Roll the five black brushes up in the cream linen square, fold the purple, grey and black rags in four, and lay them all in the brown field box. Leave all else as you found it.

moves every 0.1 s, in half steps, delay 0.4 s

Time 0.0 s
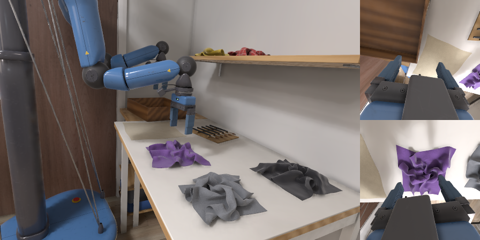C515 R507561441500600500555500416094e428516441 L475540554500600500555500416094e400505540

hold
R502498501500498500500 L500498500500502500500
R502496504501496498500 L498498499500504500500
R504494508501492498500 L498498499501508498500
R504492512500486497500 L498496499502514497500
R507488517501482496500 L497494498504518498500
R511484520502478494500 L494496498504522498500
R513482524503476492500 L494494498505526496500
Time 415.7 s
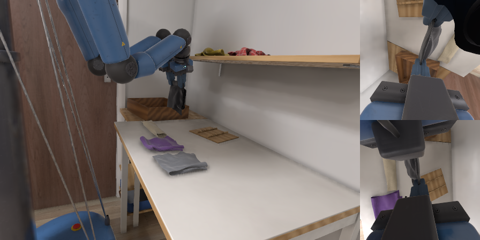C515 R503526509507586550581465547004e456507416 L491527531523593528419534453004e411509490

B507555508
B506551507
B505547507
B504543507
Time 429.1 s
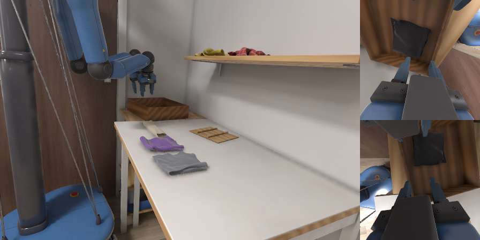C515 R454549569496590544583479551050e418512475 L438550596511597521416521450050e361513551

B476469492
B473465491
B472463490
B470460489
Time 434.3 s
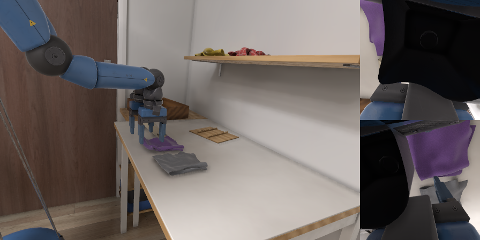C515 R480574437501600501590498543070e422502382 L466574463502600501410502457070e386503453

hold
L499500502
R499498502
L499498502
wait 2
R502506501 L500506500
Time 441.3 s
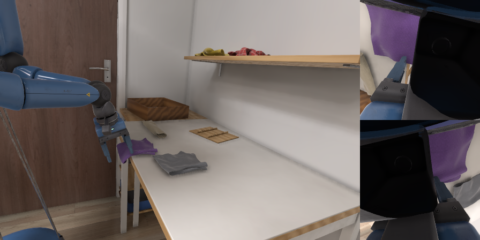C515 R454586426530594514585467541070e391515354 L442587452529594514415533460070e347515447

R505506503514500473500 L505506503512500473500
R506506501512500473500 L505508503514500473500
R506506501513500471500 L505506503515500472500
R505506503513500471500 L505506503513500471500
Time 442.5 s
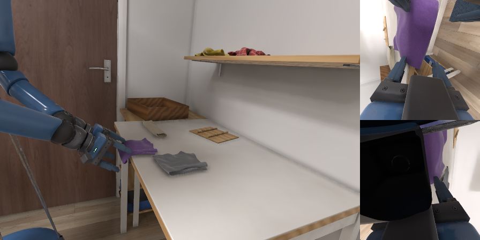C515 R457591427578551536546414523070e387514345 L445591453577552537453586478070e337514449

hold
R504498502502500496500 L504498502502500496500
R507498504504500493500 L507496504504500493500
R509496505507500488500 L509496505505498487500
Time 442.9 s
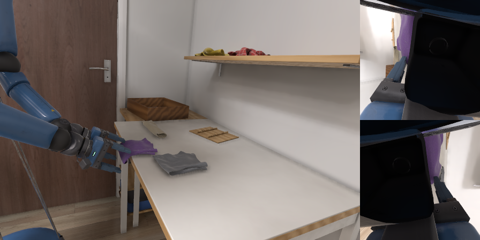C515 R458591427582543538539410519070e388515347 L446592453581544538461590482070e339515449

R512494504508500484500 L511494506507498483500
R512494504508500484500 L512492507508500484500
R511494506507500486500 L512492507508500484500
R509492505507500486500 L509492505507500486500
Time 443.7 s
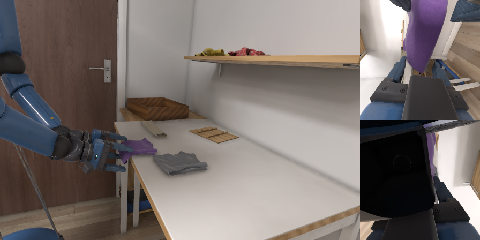C515 R461590429587528541526404512070e391515354 L449590455587528542475596488070e347515446

R500490500501500498500 L502490501
R500488500 L500490500
R498488499 L498488499
R496486498 L496486498
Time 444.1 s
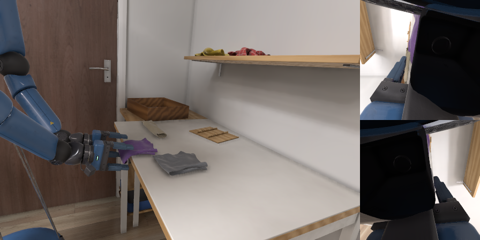C515 R462588430589518542517402507070e392514358 L450588455589519542483598491070e351514445

R495486497 L495486497
R492486498 L491486495
R491486495 L491486495
R491486495 L490486497
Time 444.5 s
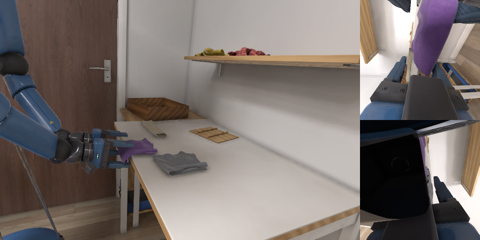C515 R462585430589518542516402507070e391514356 L451586455589517543485599492070e349514446

R493486496 L495484497
R495486497 L495486497
R496486500 L495486497
R498486499 L496488498
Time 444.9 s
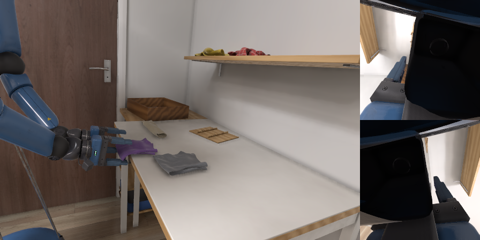C515 R461583429589518542516402507070e390515352 L449583455589517543484598492070e344515447

R498488499 L498488499
R500490500 L500488500
R502490501 L502490501
R504494502 L505494503
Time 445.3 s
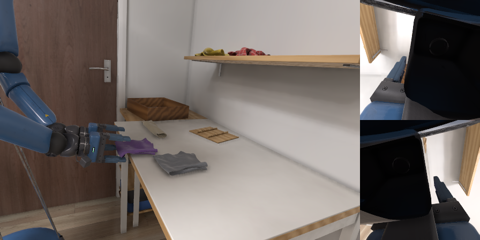C515 R459579428589518542516402507070e388515348 L448579454589517543485599492070e340515448

R508498502 L507500504
R512500504 L509502505
R511502506 L511502506
R509502505 L512500504
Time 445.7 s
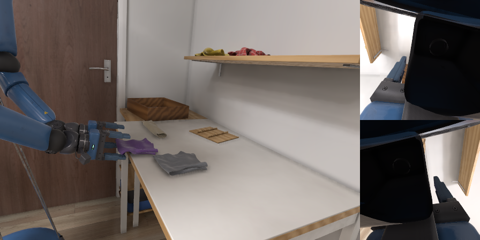C515 R459577428589518542516402507070e388515346 L448577454589517542485599492070e338515449

R507502504 L507500504
R504500502 L504500502
hold
L500500500
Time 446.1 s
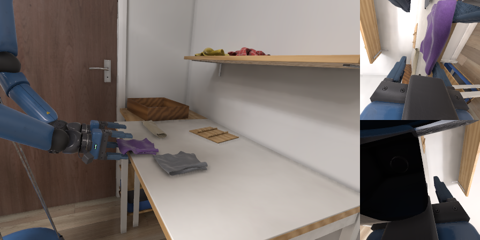C515 R461577429589518542516402507070e388515347 L450577455589517542485599493070e340515448

hold
R500500500501500498494 L498500499500500500494
R496502498499500497500 L495502497
R492504498498500499485 L491504495500500500486
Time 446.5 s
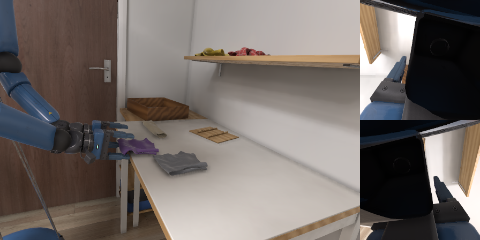C515 R462577430589518542516402507070e389515348 L451577455589517542485599492070e341515448

R489506494 L489506494
R488508493500500500482 L487506495500500500492
R488510493 L487506495
R490510497500500500490 L488508493500500500494
R493510496 L491508495
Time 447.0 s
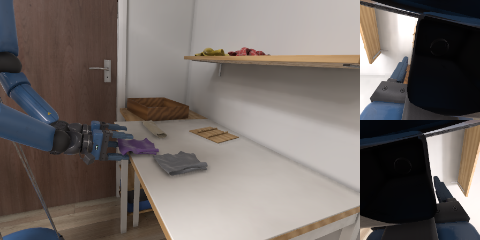C515 R462578430589517542515401507070e389515349 L450578455589517543485599492061e341515448

R495510497500500500490 L496506498
R496510498 L498504499
R498510499500500500490
R498508499
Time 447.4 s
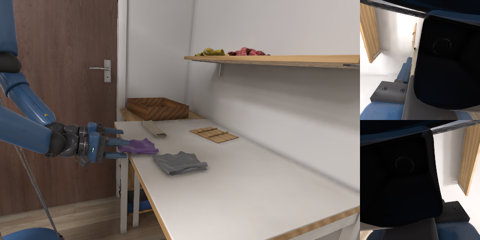C515 R459580428589517542515401508035e389515349 L447580454589517543485599493042e340515449

R498510499500500500493 L500498500500500500497
R497510501
R498508499
hold
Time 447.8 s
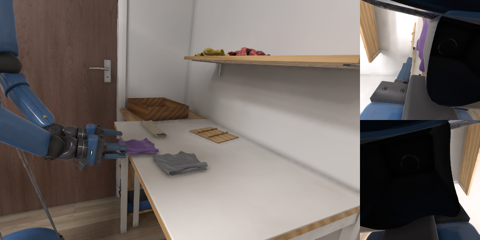C515 R458582428589517542515401508015e389515350 L446581453589517543485599492042e340515448

R500502500
R500500500500500500495
R500500500
hold
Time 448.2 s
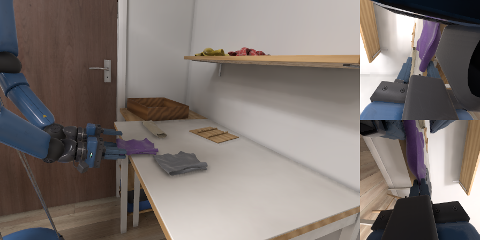C515 R458584428589517542515401507007e390515352 L446580453589517543485599492042e340515448

hold
L500498500
hold
hold
hold
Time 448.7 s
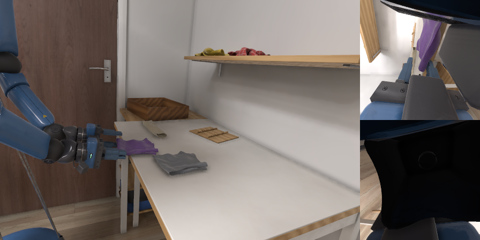C515 R458585427589517542515401508004e390515352 L446580453589517543485599492039e340515448

L501504498498502504500
L501510498498502508500
L504512500497500510500
L508510502495500509500
L513506505495500509500
L516504508495500509500
L514502507496500507500
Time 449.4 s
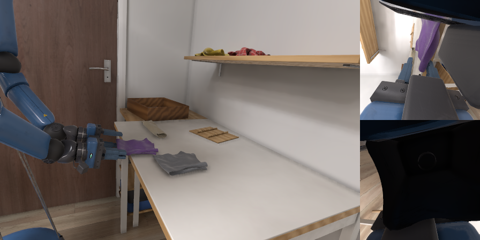C515 R458585428589517542515401508004e390515352 L446581453589520542482598492039e340515449

L511500506496500507497
L507496504
hold
L498498499
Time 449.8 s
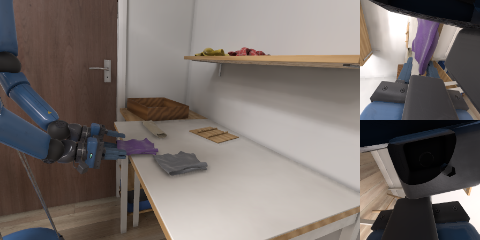C515 R458585428589517542515401508004e390515352 L449583454587528541475596488039e340515448

L498500499500500500481
L498500499
L496502498500500500488
L496506498
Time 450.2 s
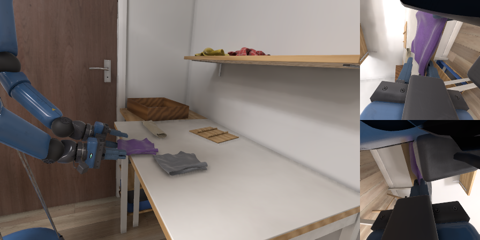C515 R458585428589517542515401508004e390515352 L451583455586531540472595487038e340515448

L496506498500500500494
L498504499500500500495
L500504500
hold
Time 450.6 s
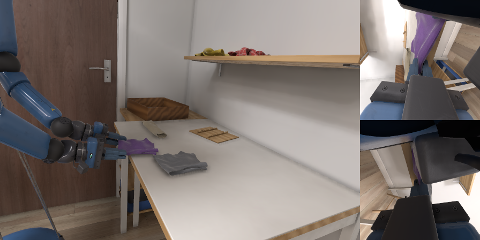C515 R458585428589517542515401508004e390515352 L450583455586531540472595487014e340515448

L500502500
hold
hold
hold
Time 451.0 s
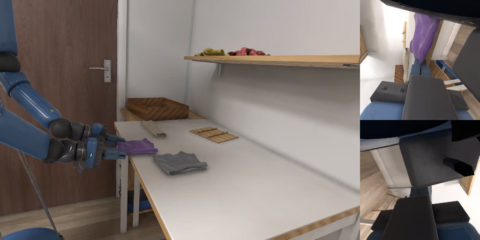C515 R458585427589517542515401508004e390515352 L449584455586531540472595487007e340515448

R500496500499500502500 L500498500
R498492499498500504500 L500494500499500502500
R496490498497500505500 L498490499498500504500
R496486498496500507500 L498486499498498504500
R498482499495500509500 L498482499499498506500
R499482497496500512500 L498482499498500508500
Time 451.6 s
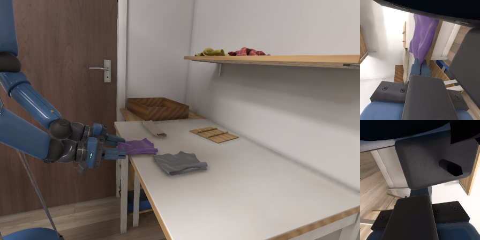C515 R458584428589517542515402508004e390515352 L449584455586531540472595487007e340515448

R501482498495500513500 L500482500496500507500
R502480501493500514500 L502478501495498509500
R505476503492498516500 L504476502493498512500
R509474505492498520500 L507476504492500516500
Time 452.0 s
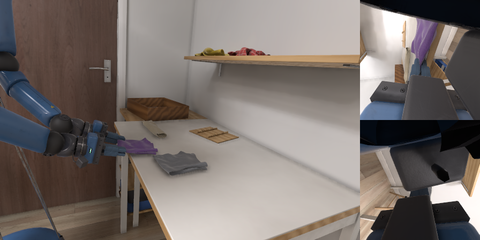C515 R457582427588522542520403510004e388515346 L449582454585534541470594485007e337514449

R509474505488498523500 L509474505492500519500
R509474505488498523500 L509474505492498520500
R510474503489500521500 L509474505490498519500
R511474506489500521500 L509474505491498518500
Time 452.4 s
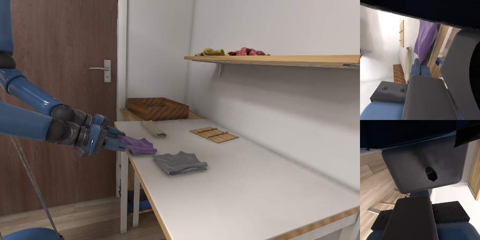C515 R458577427584535540531406515004e385514340 L449577455581542540462591482007e334514450

R510476507490498519500 L509474505492498516500
R510476507491498518500 L511474506493498514500
R511476508491498518500 L511476506493500514500
R514476507491498518500 L511478506493500514500
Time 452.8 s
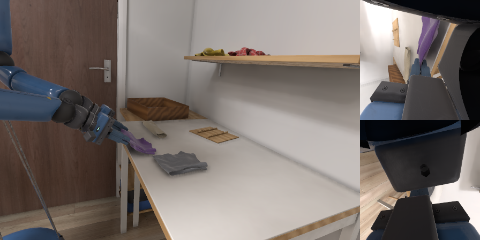C515 R460571428577552538547415523004e383514338 L451571456574556537449583475007e333514450

R514476507492498516500 L511476508494498515500
R513476509492498516500 L513476509494498515500
R513476509492498516500 L513474509493498514500
R515474510493498514500 L514474507493498514500
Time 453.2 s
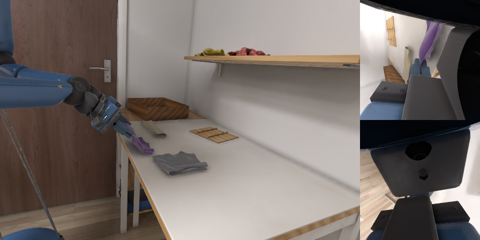C515 R462566430568565534558424529004e384514341 L453566457567567534441575470007e336514449

R516474508493498514500 L513474509493498512500
R515472510493498514500 L511474508493498512500
R513472509493498514500 L511472508493496512500
R512472511493498512500 L512470511493496512500
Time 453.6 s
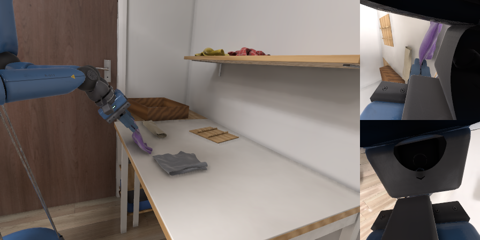C515 R465560432559575531566433535004e387515347 L456560458558575531433566465007e342515448

R513470514493498512500 L511468513493498514500
R513468514491498513500 L510468515493498514500
R512468515492498511500 L510468515493498512500
R512468515494498511500 L508468515494498511500
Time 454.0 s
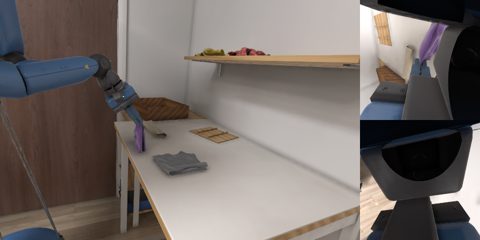C515 R469554434550582528572443540004e392515354 L459555460550582528428557461007e350514447

R510468515495498509500 L506468514495498509500
R509468514495498509500 L507468513495498509500
R506468514496500507500 L507468513496498507500
R505466516497500505500 L505466516497498505500
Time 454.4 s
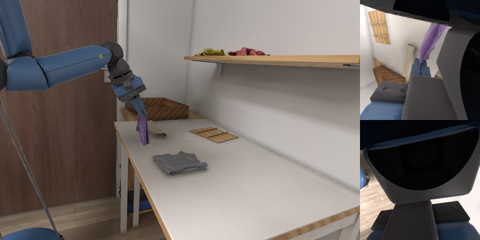C515 R472548437542588524576452544004e398513362 L461548463541588524423548457007e359513448

R504466518497498505500 L504466518498498504500
R503464520497498505500 L504464518498498504500
R503464520 L501466519497498505500
R503466520498498504500 L501466519
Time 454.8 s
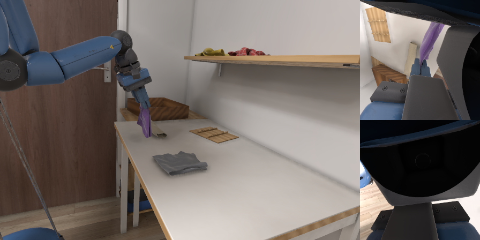C515 R473541440536591522578458546004e404511369 L463541466536591521421542454007e366511449

R502472517 L501470516498500504500
R501474514498500504500 L500474513
R500482509 L500482509499498502500
R501488507 L500488504
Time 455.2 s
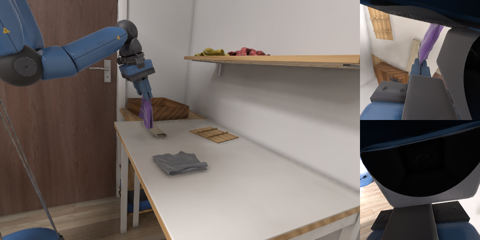C515 R474533444533592520579462547004e409509375 L464533471532593520421538452007e372510451

L501494503
R500498500
hold
hold
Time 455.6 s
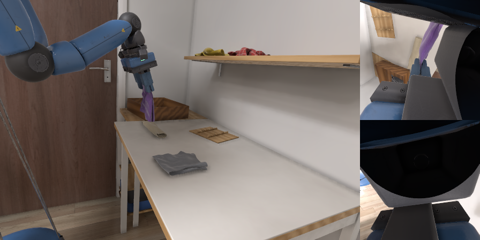C515 R475527448530593519580464548004e412507380 L464528474530593519420536452007e375508452

hold
hold
hold
hold
